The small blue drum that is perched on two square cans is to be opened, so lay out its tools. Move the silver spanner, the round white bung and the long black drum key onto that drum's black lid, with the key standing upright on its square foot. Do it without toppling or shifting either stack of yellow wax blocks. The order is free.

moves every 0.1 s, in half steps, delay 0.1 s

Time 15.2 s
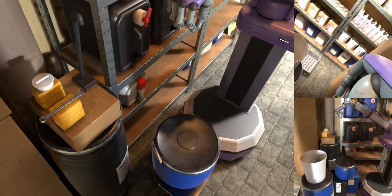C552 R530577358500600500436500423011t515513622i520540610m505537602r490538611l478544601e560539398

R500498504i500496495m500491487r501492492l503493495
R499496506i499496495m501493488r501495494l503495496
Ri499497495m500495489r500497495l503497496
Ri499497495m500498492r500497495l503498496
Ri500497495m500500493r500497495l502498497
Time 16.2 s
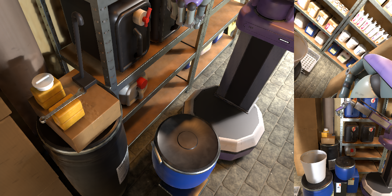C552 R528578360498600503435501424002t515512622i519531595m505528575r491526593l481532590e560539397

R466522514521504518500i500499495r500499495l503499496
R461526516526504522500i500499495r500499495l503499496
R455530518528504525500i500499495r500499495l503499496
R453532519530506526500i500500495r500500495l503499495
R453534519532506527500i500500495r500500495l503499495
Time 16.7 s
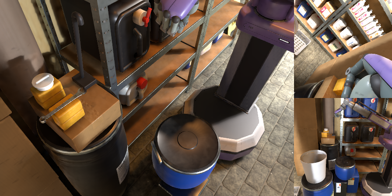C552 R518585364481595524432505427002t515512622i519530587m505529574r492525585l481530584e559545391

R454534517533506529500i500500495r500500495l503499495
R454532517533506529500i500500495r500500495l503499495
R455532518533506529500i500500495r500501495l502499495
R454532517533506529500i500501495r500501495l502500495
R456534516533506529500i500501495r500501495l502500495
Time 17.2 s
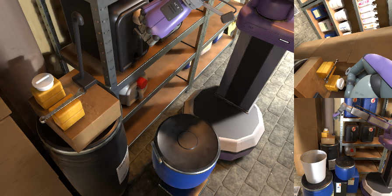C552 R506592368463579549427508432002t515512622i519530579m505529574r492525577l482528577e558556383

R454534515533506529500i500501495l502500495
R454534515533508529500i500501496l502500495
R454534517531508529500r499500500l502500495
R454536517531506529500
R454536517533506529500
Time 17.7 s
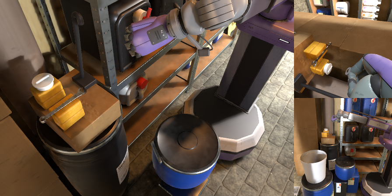C552 R494600373451553570421508439003t515512622i519532574m505529574r492525572l481528572e555573375

R452536516533506529500
R451536518531508529500
R448538519531508529500
R446538518531508530500
R445540518531508529500
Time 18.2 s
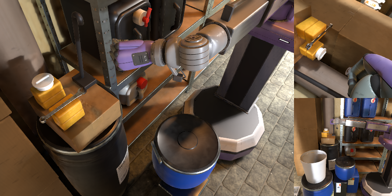C552 R482608377447520583416504446003t515512622i519532574m505529574r492525572l481528571e548594370

R442540519533508529500
R440542518533508529500
R438542519531508529500
R436542523529508528500
R436538523528508525500
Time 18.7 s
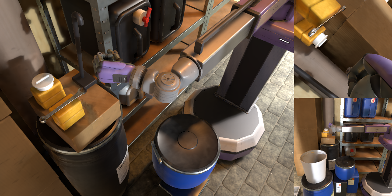C552 R468617381453486587412498452003t515512622i519532574m505529574r492525572l481528571e534618368

R442534523526506522500
R449526522521506518500
R461516525512504512500
R472506525508502508500
R486500518
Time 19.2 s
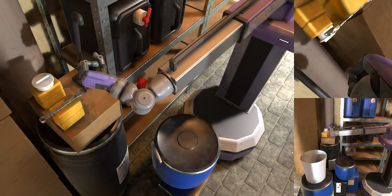C552 R457622386460467585411493455003t515512622i519532574m505529574r492525572l481528571e521632371

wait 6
R502498501
hold
hold
hold
R498492514
R495486528
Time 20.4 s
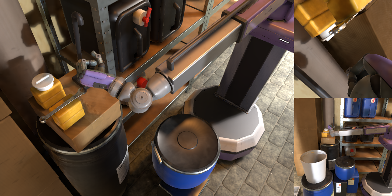C552 R456622387460467585411493455003t515512622i519532574m505529574r492525572l481528571e520632373

R489480541
R487480546
R483478549
R483480549
R485482541
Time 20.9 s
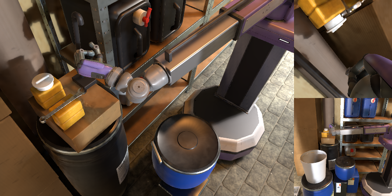C552 R453618396460467585411493455003t515512622i519532574m505529574r492525572l481528571e518629382

R487486531
R490488524
R493492517
R497494512
hold
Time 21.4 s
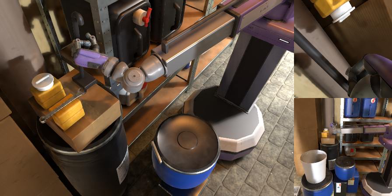C552 R450615402460467585411493455003t515512622i519532574m505529574r492525572l481528571e516627386

hold
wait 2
Rt500502501i500499501
Rt500519500
Rt502535496
Rt503537492
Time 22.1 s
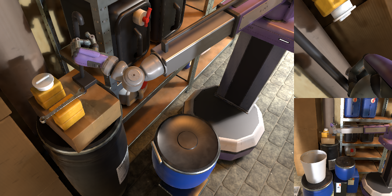C552 R450615403460467585411493455000t515521622i519531574m505529574r492525572l481528571e516627386

Rt506537484i499501500
Rt507535479i499502499
Rt507532477
Rt507529476i500498500
Rt506528477m501498500
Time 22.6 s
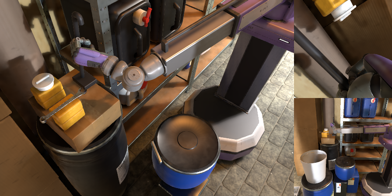C552 R450615403460466585411493455000t520555611i520535572m505530574r492525572l481528571e516627387

Rt505527477m501497501
Rt503527477i498494498m501496502
Ri496494498
Ri497494498m500497503
R500496500i498496500m499498503
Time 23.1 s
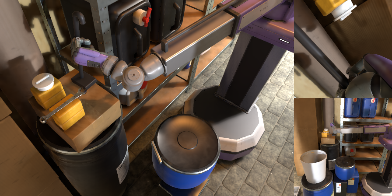C552 R450615403460466585411493455000t520555611i520535572m506528574r492525572l481528571e516627387

R499492502
R498482504
R499472506
R499462506
R500458504i497494498m500505499l501500499
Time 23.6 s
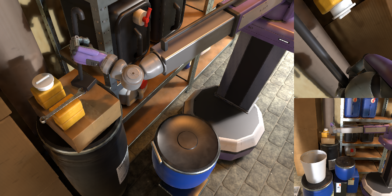C552 R450612403460466585411493455000t521556611i521536571m505526575r492525572l481528571e515623387

R500460504i496494498m500506501
R501474503i495495498m501507502
Rm501505502
Ri495495498m501502504
Rm500497503
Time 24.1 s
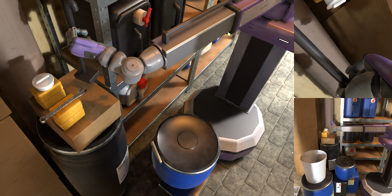C552 R449607403460466585411493455000t521557611i519536571m506533574r492525574l481528571e515619387

R504496502
R511490494i503495501m499494499
R524486484i503494499m499494496
R540484472i503493498m499494496
R556484461498500499500i503493498m499496495
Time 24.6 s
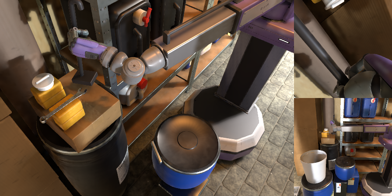C552 R452606401460466585411493455000t526559610i518535570m505527573r492525574l481528571e519618385

R570484447498498499500m500500498
R582484439m501504500
R592484433500498500500
R596484428499496502500
R600490428
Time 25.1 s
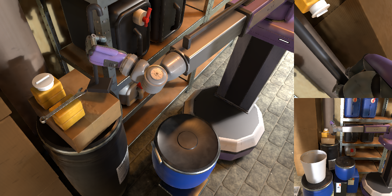C552 R470603387458467584412493453000t527559610i518533569m506528571r492525574l481528571e536615373

R602498430500496500500
R604514436500496500500
R605528443500496500500
R603546453497496501500
R599560462498496499500
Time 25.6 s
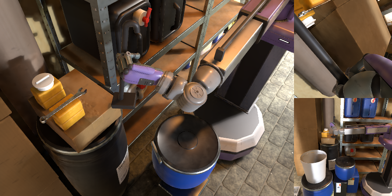C552 R494606371455466583414493450000t527559610i518533569m506528572r492525574l481528571e558620362

R592576472498496499500
R585584484500496500500
R577594494499494502500
R572600500
R567604505498496499500
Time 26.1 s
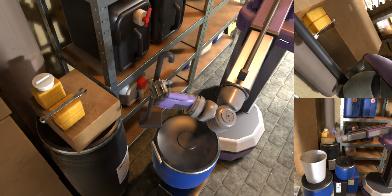C552 R515626365451466580416493446000t527559610i518533569m506528572r492525574l481528571e577638361

R563606510498496499500
R561608511498494499500
R558608512498494499500
R556608511
R554606512498496499500
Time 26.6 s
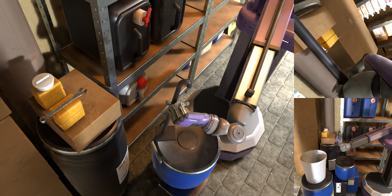C552 R529652366447466578419493442000t527559610i518533569m506528572r492525574l481528571e591660364

R546598509
R537588509
R525572507
R517560507
R507540505498500499500
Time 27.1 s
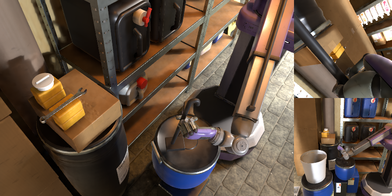C552 R539674367446466577420493440000t527559610i518533569m506528572r492525574l481528571e598678365

R503526503
R501514503
R501510503
R507506505497500503500
R515506506497500507500
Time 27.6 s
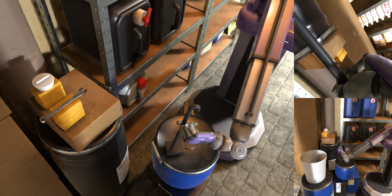C552 R540679367446466577420492440000t527559610i518533568m506528572r492525574l481528571e598682365

R523508508496500514500
R527510507497500516500
R527510507497500516500
R525508507496502514500
R515508504499502508500
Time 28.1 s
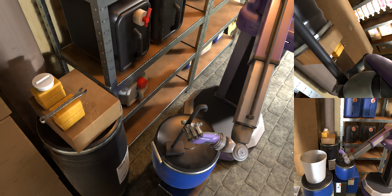C552 R546681369449463578422482440000t527559610i518533568m506528572r492525574l481528571e602687365

hold
R499506502502500501500
hold
hold
Rt485485509i503499507m500500502
Rt482466512i504500508
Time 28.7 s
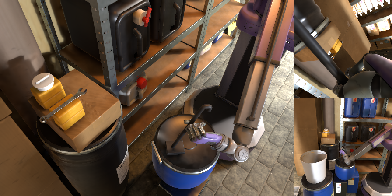C552 R547681369450463578422479441000t526557611i517533569m506528572r492525574l481528571e602688365

Rt483466511i504501509
R499500502t489469504i503500507
Rt500479501i499499501
Rt504489500i498498497
Rt505498500
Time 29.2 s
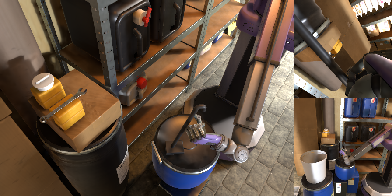C552 R547682369451462578422480441002t512514622i520532576m506528573r492525574l481528571e602689365

Rt504502500
Rt502503500
hold
Rt501502500
hold
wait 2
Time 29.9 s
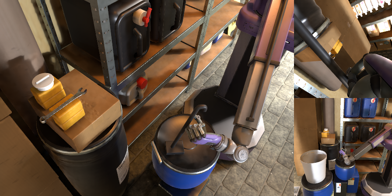C552 R547682369451462578422480441000t517517622i519531574m506528573r492525574l481528570e602689365

hold
R498500504
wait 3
R505502493
R512506483
R521512472
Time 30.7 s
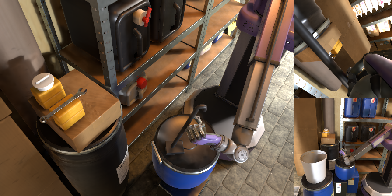C552 R548683368451462578422480441000t517517622i519531574m506528573r492525574l481528570e603690364

R526514465
R530516461
R531516459
R529516462
R522512468
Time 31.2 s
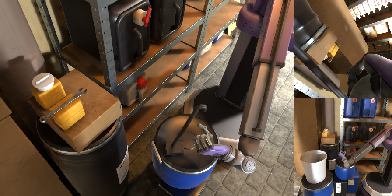C552 R555687358450462578422480441000t517517622i519531574m506528573r492525574l481528570e609694355

R514506482
hold
hold
hold
Rt501499500i500500504l500500499
Rt501493501i501508525m500501503r500501500
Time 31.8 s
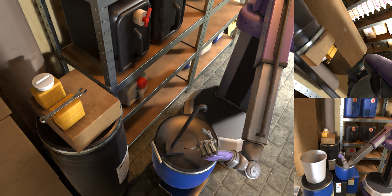C552 R557688356451462578422480441000t517517622i519531575m506528574r492525574l481528570e610695353

Rt499484501i501534545m501503506l501501500
Rt498477500i498560541m501504508r500503502l501502500
Rt499479499i498564521m500506510r500505505l501503501
Ri496541502m500505508l501502500
Ri497520496m500504505r500503502l501502500
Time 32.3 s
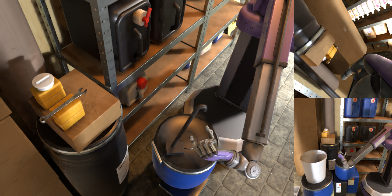C552 R557688356451462578422480441058t516492623i518597621m506534585r492530578l481530570e610695353

Rl501502501
Rt499499500
Rt499501500i499500500
R505500489t499505500i499496501l500501500
R509502473499500497500
R499490462499502491500
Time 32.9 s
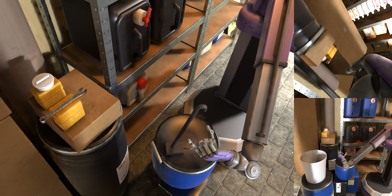C552 R557688354451462578422480441061t515493622i515601619m506536587r492531578l482532571e611695350

R476468459499504482500t500502500
R449444461496504474500t500503500i500497501
R432426465494504469500t500501500i500499501
R420418473493504466500
R414414478492502464500
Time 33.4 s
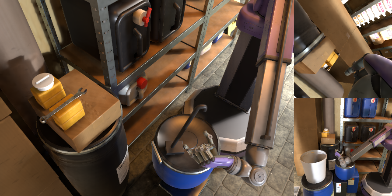C552 R548678345447473581418492444056t515496622i515598620m506536587r492531578l482532570e603676340

R408416487489500465500
R404418496486500466500
R399422507484498467500
R396426514483496469500
R396430521482492471500
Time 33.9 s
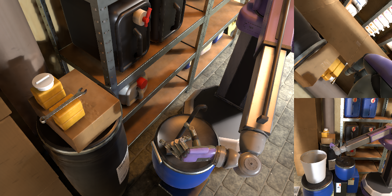C552 R525660343444497583417510444056t515496622i515598620m506536587r492531578l482532570e583645340

R393434526481490474500
R393436532480486476500
R393440537478484480500
R393442541479482482500
R394444544478480484500
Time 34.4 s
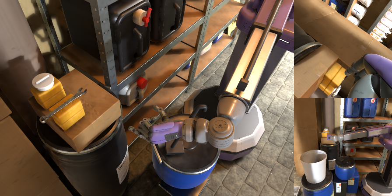C552 R500647349439522576426517435056t515496622i515598620m506536587r492531578l482532570e561622352

R393448546480476487500
R394450548479474489500
R394452550480472491500
R395452553481470494500
R395456553482470497500
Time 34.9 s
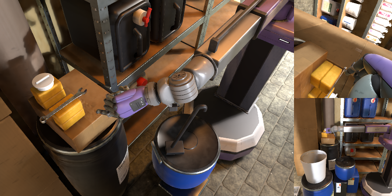C552 R474636359429540558441512420056t515496622i515598620m506536587r492531578l482532570e540607373

R395458553481468498500
R393462552483468499500
R393466552487468501500
R394470550490478502500
R398478546
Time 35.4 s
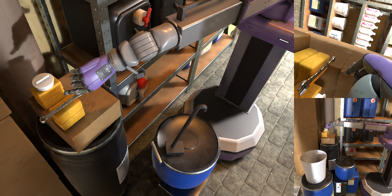C552 R449627369418547533463501407056t515496622i515598620m506536587r492531578l482532570e516600395

R410492538
R427504530
R449516524
R466522518
R483520508
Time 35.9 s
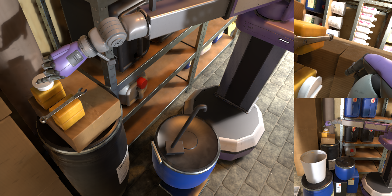C552 R430627377417547530465500406056t515496622i515598620m506536587r492531578l482532570e501601401

hold
hold
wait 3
R504496502
hold
hold
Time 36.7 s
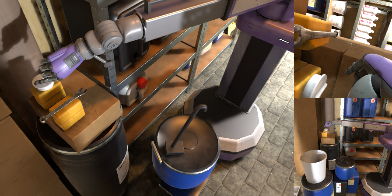C552 R429629377417547530466500406056t515496622i515598620m506536587r492531578l482532570e500602401

R502498501
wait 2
R494510504
R484526506
R475544509
R469550511
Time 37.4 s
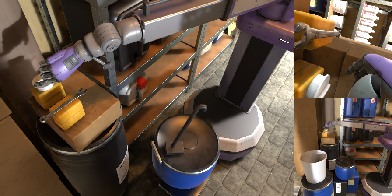C552 R426633378417547530466500406056t515496622i515598620m506536587r492531578l482532570e498606402

R471548512
R476538511
R483528508
R489516506
R494508504
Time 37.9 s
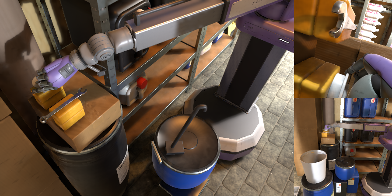C552 R421643380417547530465500406056t515496622i515598620m506536587r492531578l482532570e492614403

hold
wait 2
Rt500501500i500498501
Rt500504500i500495501
hold
Rt500504500
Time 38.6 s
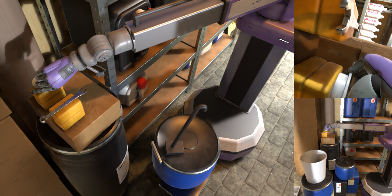C552 R420643380417547530466500406051t515499622i515594621m506536587r492531578l482532570e492615403

Rt500504500i500496501
Rt500504500i500494496
Rt500504499i500493493
Rt500503498i500495493
Rt500503496i500496493
Rt500503496i500496493
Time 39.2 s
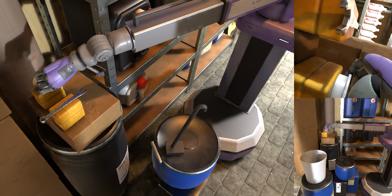C552 R420643380417547530466500406041t515505621i515586615m506536587r492531578l482532570e492615403

Rt500504494i501495493
Rt500504494i501495493
Rt499504495i500499499
Rt500505499i500497500m500499499r500500498l501500499
Rt499508501i500494501m500498496r500499496l501499496
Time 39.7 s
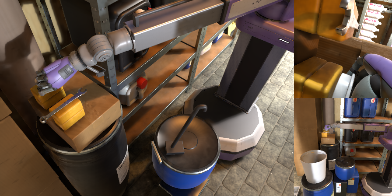C552 R420643380417547530466500406034t516510613i516581608m506536586r492531578l482532570e492615403

Rt500509501i501492499m500498496l502499496
Rm500498496r500499496l502499496
Rt501509498i501493497m500498496r500499496l502500496
R502496501m500498496r500499496l501499496
R502490501m500499496r500499496l501499496
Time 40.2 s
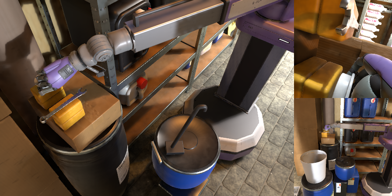C552 R420643380417547530466500406029t515512614i516578608m506534581r492530573l484531564e492615403

R504484502m500499496r500499496l500499496
R506476502i501494499m500499496r500499496
R507470503m500499496r500499496l500500497
R507460505m500499496r500499496
R508458506
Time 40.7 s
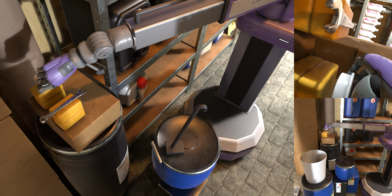C552 R421639380417547530466500406028t515512614i516579607m507532575r492528568l483530559e493610404

R507470505m500500497r500500497l500501499
hold
hold
Rm500501498r499501498
hold
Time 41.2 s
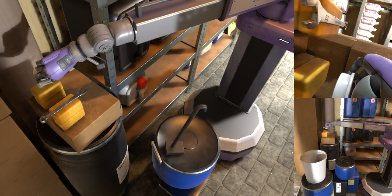C552 R422635381417547530466500406029t515512614i516579607m507532571r492529565l483531557e494607404

R506488502
R507474503500502500500
R524468506500504500500
R545474511500508500500
R575488517500510500500
R595498521500514500500
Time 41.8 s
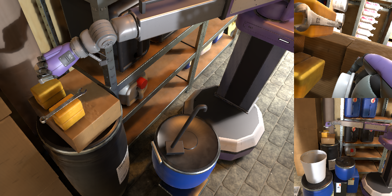C552 R427630382418547533462500407029t515512614i516579607m507533570r492529565l483531557e501603404

R611510526500516500500
R618518529500516500500
R623526528500516500500
R621528528501516498500
R622534526501516498500
